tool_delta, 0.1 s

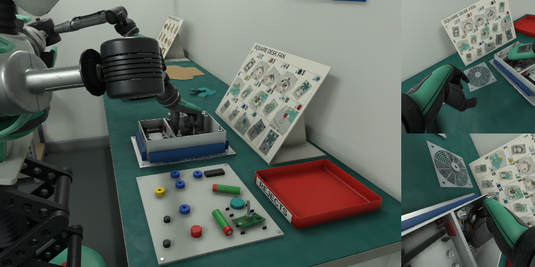R -35 416 887, 14 98 -13, 65 1 76, 2, tips 18 34 106, 19 58 108, 7 43 66, -10 41 59, -21 40 54. L -171 263 1100, 6 95 -29, -98 0 -22, 28, tips 15 -17 124, 15 -76 125, 7 -44 74, -10 -40 66, -21 -39 60. Base. Camera 433, 1 42 91, 100 -2 0

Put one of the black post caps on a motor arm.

R500500500500500500502t500499500i499502500m500500500r500500500l500500500 L500500500500500500501t500500500i500500500m500500499r500500500l500500500
